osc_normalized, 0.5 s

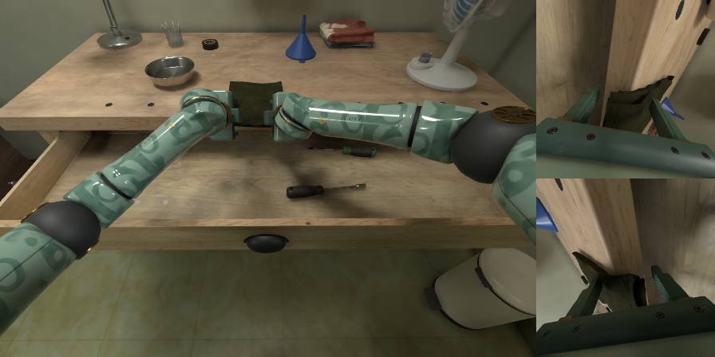R 737 -17 866, 78 20 -59, -61 -1 -80, 80. L 737 96 873, 79 -14 -60, 60 0 80, 80. Base. Head 0 50. Camera 190 0 1261, 64 0 -77, 0 -100 0

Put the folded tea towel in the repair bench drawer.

[0.019, -0.002, 0.063, -0.014, 0.000, -0.001, -0.31, 0.013, 0.000, 0.049, -0.008, 0.002, 0.000, -0.26, 0.000, 0.000, 0.000, 0.000, 0.000]
